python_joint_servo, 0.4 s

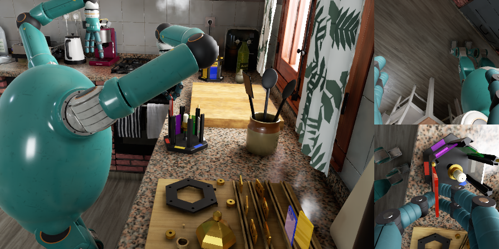R joints 125 51 -79 107 -67 91 -77, 399 -53 213, 8 -4 -100, 93 -36 9, 0, tips 0 -8 145, 12 7 146, -12 7 146. L joints 41 122 11 113 -43 110 -50, 260 355 327, 0 0 -100, 0 -100 0, 126, tips 0 75 145, 12 -74 147, -12 -74 147. Torso joints 465. Base. Camera -215 -996 580, 54 74 -40, 81 -58 3
right.servo_j([2.175, 0.899, -1.382, 1.863, -1.172, 1.590, -1.344])
right.gripper.move(0.000)
right.move_thumb(0.000, -0.008, 0.145)
right.move_index(0.012, 0.007, 0.146)
right.move_middle(-0.012, 0.007, 0.146)
left.servo_j([0.724, 2.125, 0.194, 1.977, -0.755, 1.921, -0.875])
left.gripper.move(0.126)
left.move_thumb(0.000, 0.075, 0.145)
left.move_index(0.012, -0.074, 0.147)
left.move_middle(-0.012, -0.074, 0.147)
torso.move(0.465)
base.move(0.000, 0.000, 0.000)

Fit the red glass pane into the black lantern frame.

right.servo_j([2.066, 0.875, -1.461, 1.956, -1.306, 1.462, -1.280])
right.move_thumb(0.000, 0.011, 0.134)
right.move_index(0.012, -0.008, 0.140)
right.move_middle(-0.012, -0.009, 0.139)
left.servo_j([0.716, 2.127, 0.194, 1.978, -0.756, 1.916, -0.878])
